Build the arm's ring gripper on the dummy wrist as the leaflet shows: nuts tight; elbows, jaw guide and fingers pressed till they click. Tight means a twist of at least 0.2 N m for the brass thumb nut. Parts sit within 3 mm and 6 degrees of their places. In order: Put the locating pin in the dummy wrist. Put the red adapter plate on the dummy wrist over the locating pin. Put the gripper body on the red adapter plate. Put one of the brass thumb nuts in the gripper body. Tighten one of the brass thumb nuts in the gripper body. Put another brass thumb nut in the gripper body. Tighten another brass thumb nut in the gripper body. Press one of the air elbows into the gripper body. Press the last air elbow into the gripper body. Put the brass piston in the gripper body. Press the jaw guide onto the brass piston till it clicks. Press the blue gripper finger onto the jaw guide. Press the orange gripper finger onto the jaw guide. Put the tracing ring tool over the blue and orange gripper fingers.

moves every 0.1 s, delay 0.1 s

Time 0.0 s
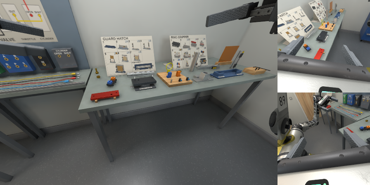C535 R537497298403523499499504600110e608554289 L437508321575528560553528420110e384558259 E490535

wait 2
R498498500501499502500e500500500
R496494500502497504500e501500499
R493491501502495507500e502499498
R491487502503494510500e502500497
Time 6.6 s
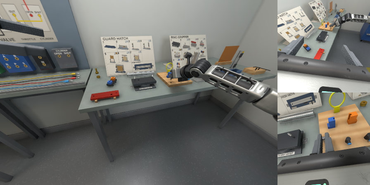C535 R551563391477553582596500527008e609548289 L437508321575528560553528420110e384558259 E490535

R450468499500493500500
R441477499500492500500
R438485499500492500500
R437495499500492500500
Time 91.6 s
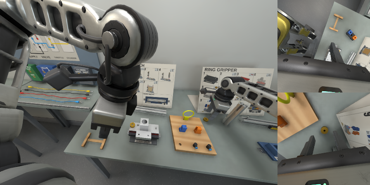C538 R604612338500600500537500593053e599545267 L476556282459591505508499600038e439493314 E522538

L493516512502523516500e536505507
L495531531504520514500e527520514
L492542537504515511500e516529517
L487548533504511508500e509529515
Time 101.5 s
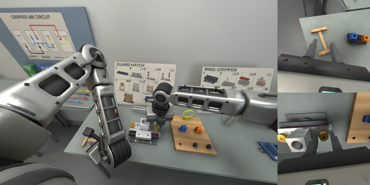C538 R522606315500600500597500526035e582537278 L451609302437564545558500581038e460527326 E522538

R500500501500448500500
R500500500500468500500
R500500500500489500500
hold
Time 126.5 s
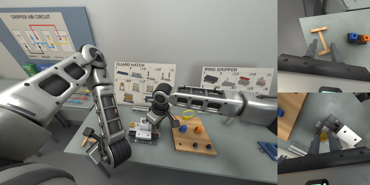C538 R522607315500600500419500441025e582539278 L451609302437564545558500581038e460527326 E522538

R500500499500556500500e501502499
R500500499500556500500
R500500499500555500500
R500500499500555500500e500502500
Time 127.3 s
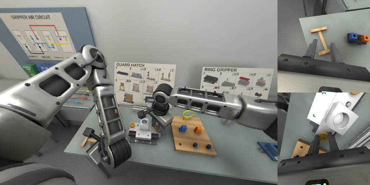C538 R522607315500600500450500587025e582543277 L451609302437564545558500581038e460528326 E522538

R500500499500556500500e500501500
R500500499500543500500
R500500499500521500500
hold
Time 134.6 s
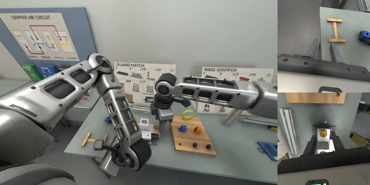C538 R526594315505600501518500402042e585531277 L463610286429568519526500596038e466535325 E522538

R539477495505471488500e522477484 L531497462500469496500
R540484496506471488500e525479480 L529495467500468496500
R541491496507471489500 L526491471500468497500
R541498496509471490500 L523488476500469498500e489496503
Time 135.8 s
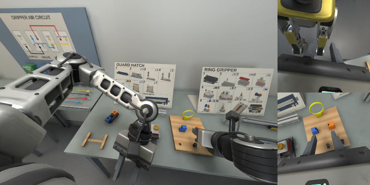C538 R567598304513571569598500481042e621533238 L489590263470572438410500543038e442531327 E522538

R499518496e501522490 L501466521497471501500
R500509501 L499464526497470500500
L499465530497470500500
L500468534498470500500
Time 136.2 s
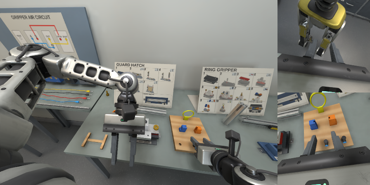C538 R567606301509563577599500488042e623543232 L489575272499570428400500502038e419525320 E522538

L501471538500470501500
L502477541501470501500
L504483544502470501500e476497480
L506489547503470502500
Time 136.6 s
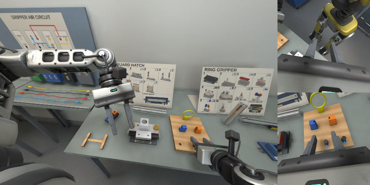C538 R567606301509563577599500488042e623543233 L490562289531569435410500457038e402524309 E522538

L507493550503469503500
L507497553502469502500
L507498554501470501500
L507498555500470499500
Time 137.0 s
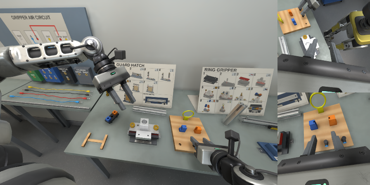C538 R567606301509563577599500488042e623543233 L493559313557573461444500417038e396524304 E522538

L506496556499469497500e498497497
L505495556499469495500
R500500500 L504493556500470494500
L503493556500470493500
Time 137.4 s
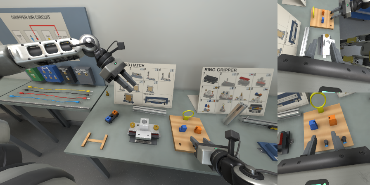C538 R567606301509563577599500488042e623543233 L495556338572569490487500401038e396524303 E522538

L502493553501472492500
L501495534501482494500
L501498512501493498500
hold
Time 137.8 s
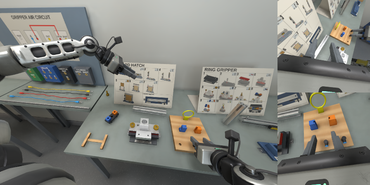C538 R567606301509563577599500488042e623543233 L495554356577562514519499402038e396524303 E522538

hold
hold
hold
R500508500501500500497
R500515500
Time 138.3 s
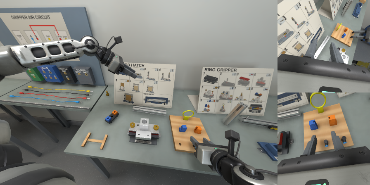C538 R567606301509563577599500488042e623543233 L496554356577562516520500402038e396524303 E522538

R500517500
R500516500
R500514500
R500512500500499500500
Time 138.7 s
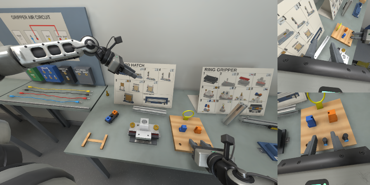C538 R567613301509562578599500488039e622547234 L496554356577562516520500402038e396524303 E522538

R500507500
hold
hold
R500500499499500500461
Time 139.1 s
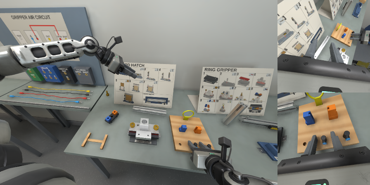C538 R567616301508562578599500489039e621549234 L496554356577562516520500402038e396524303 E522538

hold
hold
hold
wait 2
R500491501
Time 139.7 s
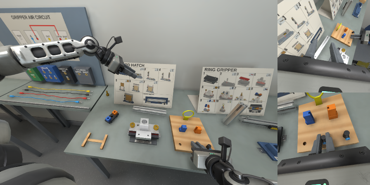C538 R567616301509563577599500489012e621549234 L496554356577562516520500402038e396524303 E522538

R499482501
R494472503500501500500
R486465507
R473465514500501500500
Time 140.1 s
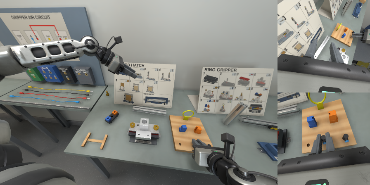C538 R565607302509563577599500488012e621544236 L496554356577562516520500402038e396524304 E522538

R461469519e476491550
R454473520
R451475517499499500500
R448477508499497500500
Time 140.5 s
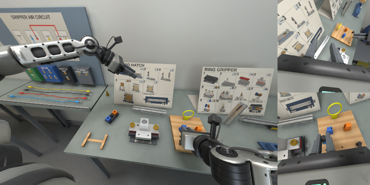C538 R547594310509563577599500488012e609540258 L496554356577562516520500402038e396524303 E522538

R446480500499496500500
R445485496500497500500
R444490496
R443497496501501500500
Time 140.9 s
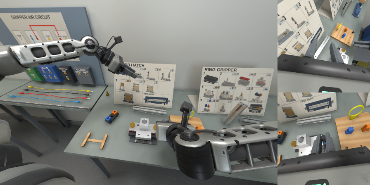C538 R527586310506564577600500492012e594540271 L496554356577562516520500402038e396524304 E522538

R446505497501502500500
R456521498501502501500
R470534499501501501500
R485530499
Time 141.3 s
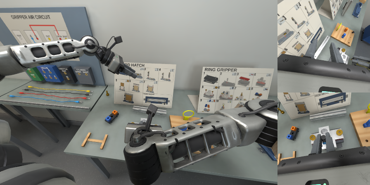C538 R504589309509563577599500489012e570546281 L496554356577562516520500402038e396524304 E522538

R496518500
R500509500500500500500
R500505500
R500502500
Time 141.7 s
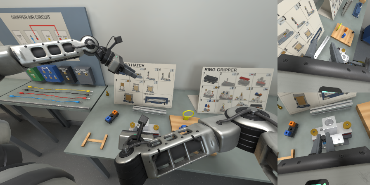C538 R500599309508562578599500489012e565551281 L496554356577562516520500402038e396524303 E522538

hold
hold
R500503500
R500506500
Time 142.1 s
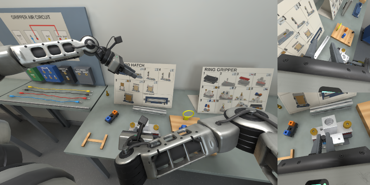C538 R500599309508563578599500489012e565551281 L496554356577562516520500402038e396524303 E522538

R500508500500501500500
R500507500
R500504500500500500500
hold
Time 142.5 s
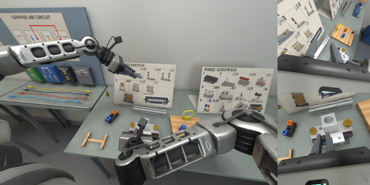C538 R500601309509562578599500488012e564553281 L496554356577562516520500402038e396524304 E522538

R500503500
hold
R500503500
R500506500
R500510500
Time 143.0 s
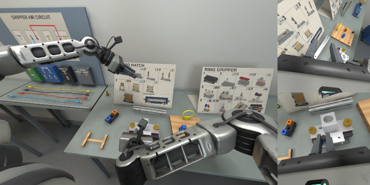C538 R500602309509562578599500488012e564553281 L496554356577562516520500402038e396524304 E522538

R500512500
R500513500
R500511500
hold
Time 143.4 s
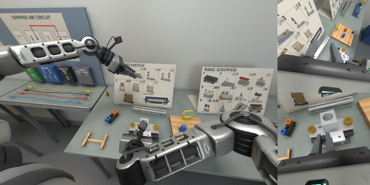C538 R500604309509561579599501488012e564554281 L496554356577562516520500402038e396524304 E522538

hold
R500504500
R500499500
R500498500
hold
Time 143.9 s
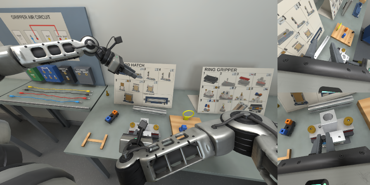C538 R500604308509563577599500488012e564553281 L496554356577562516520500402038e396524303 E522538

hold
hold
R500498500501500500528
hold
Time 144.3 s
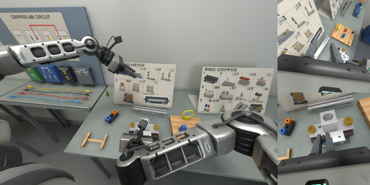C538 R500604309509563577599500488015e564553281 L496554356577562516520500402038e396524303 E522538

R500499499
hold
R500499498
R499493490
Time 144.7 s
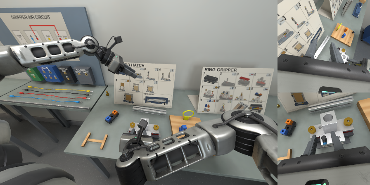C538 R500603309509562578599500488040e564553281 L496554356577562516520500402038e396524303 E522538

R499486481499500500500
R508479478496498500500
R520474481493496501500
R535475492490495501500
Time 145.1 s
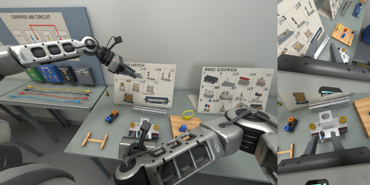C538 R504594300506566574600501491040e569550281 L496554356577562516520500402038e396524303 E522538

R546479503488494500500
R552483511490495500500
R554488515494496500500
R554493518498497500500
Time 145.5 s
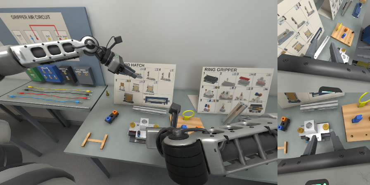C538 R523587302501576565600500498040e590542273 L496554356577562516520500402038e396524303 E522538

R554498520502498500500
R555503519506500500500
R556507515508502500500
R555511506509503500500
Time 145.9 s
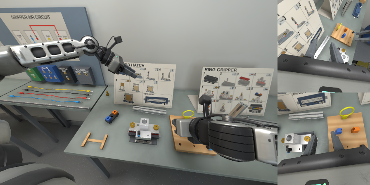C538 R547587311499573569600500500040e613538253 L496554356577562516520500402038e396524303 E522538

R555515497509504499500
R552518487507505499500
R548521479505506500500
R541527474503506500500
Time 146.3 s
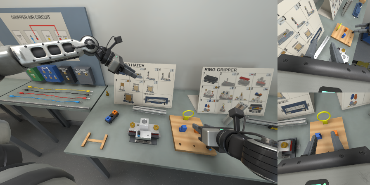C538 R570594308505564576600500494040e624542228 L496554356577562516520500402038e396524303 E522538

R533531474502505500500
R518525484
R506516494
R501508500
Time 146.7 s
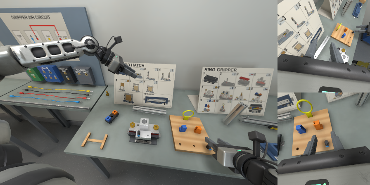C538 R581605299509562578599501489040e626545210 L496554356577562516520500402038e396524304 E522538

hold
hold
hold
R500507500
R500515500
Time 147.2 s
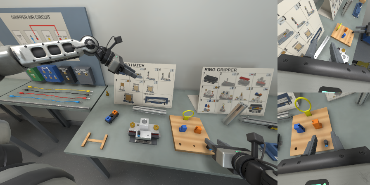C538 R582606299509562578599500488040e626546211 L496554356577562516520500402038e396524303 E522538

R500518500
R500516500
R500514500
R500512500
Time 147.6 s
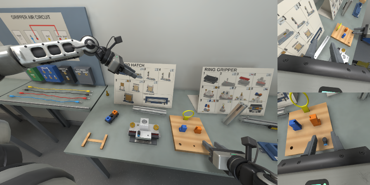C538 R582614299509562578599500488040e625550213 L496554356577562516520500402038e396524303 E522538

R500507500
hold
hold
R500500500500500500460
hold
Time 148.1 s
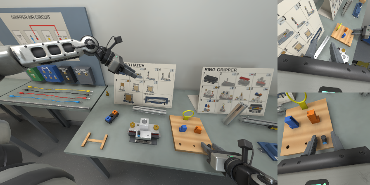C538 R581616299509562578599500488040e625550213 L496554356577562516520500402038e396524303 E522538

hold
hold
hold
hold
R500490500
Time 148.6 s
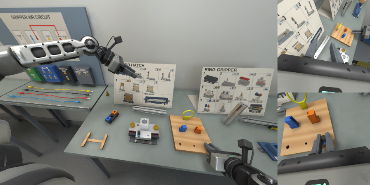C538 R581616299509562578599500488012e625550213 L496554356577562516520500402038e396524303 E522538

R499480501e502488500
R494469506500499499500
R487462512500498500500
R474462520499498500500
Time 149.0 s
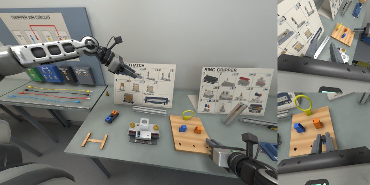C538 R579604302508562578599500490012e626545215 L496554356577562516520500402038e396524304 E522538

R462466526498497500500
R454471526496497500500
R450474520495498501500
R446478510496500501500
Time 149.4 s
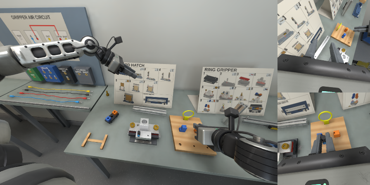C538 R560591312505566575600500494012e621542238 L496554356577562516520500402038e396524303 E522538

R443483502497501500500
R441488497499501500500e457501559
R440492494501502500500e449503556
R441499491503502500500
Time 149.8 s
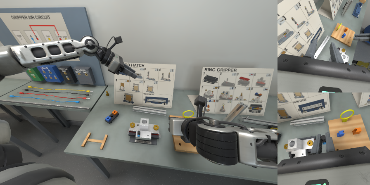C538 R538585312506568573600500492012e608542258 L496554356577562516520500402038e396524303 E522538

R443507491505502500500
R451522492505502500500
R462533493504501500500
R479530496
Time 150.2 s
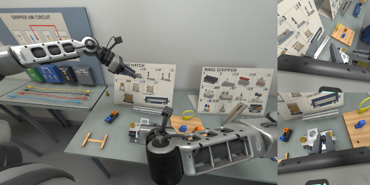C538 R515591308509563577599500488012e584549276 L496554356577562516520500402038e396524303 E522538

R493520498
R499511499
R500505500500500500500
hold
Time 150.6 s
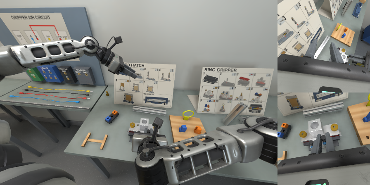C538 R511599307509562578599501489012e577555277 L496554356577562516520500402038e396524303 E522538

R500501500
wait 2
R500503500
R500506500
R500507500
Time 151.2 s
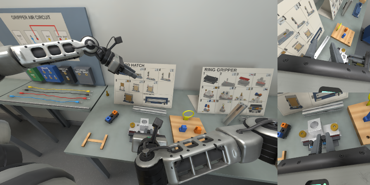C538 R511600307509563578599500488012e577556277 L496554356577562516520500402038e396524303 E522538

R500506500
R500504500
R500503500500500500500
hold
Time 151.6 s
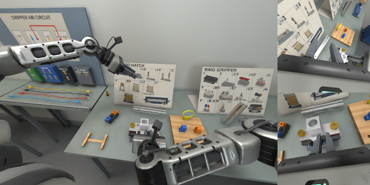C538 R511602307509562578599500488012e577557277 L496554356577562516520500402038e396524304 E522538

hold
R500507500
R500511500
R500512500
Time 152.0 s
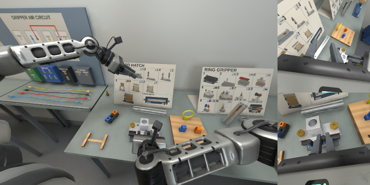C538 R511603307509561578599500488012e576557276 L496554356577562516520500402038e396524304 E522538

R500514500
hold
hold
hold
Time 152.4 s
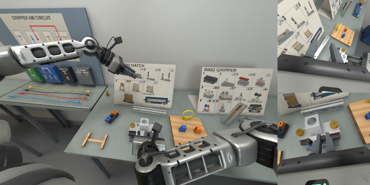C538 R511604308509560579599500488012e576558277 L496554356577562516520500402038e396524304 E522538

R500504500
R500499500
R500498500
hold
hold
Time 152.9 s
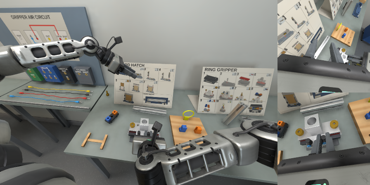C538 R511604307509562578599500488012e577557276 L496554356577562516520500402038e396524303 E522538

hold
R500498500500500500512
hold
R500499499
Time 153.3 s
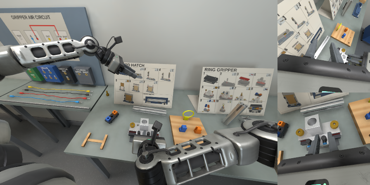C538 R511603308509562578599500488024e577557276 L496554356577562516520500402038e396524303 E522538

hold
R500499498 L497502503500499500500
R499494490 L484511518499492503500
R500487483500501500500 L470521533498485507500
